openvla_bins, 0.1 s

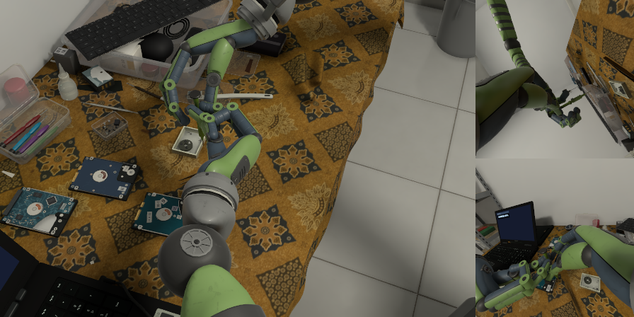R -54 -57 771, -17 98 5, -98 -17 7, 30, tips 15 19 147, 23 64 144, 6 64 144. L -55 -65 743, -47 -64 61, -88 36 -29, 0, tips 16 -35 146, 15 -51 144, 6 -35 78. Camera 1453, 0 -63 -78

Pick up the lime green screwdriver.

128 128 128 128 128 128 64 128 128 128 128 128 128 128 128 128 128 128 128 128 128 128 0 128 128 128 128 128 128 128 128 128
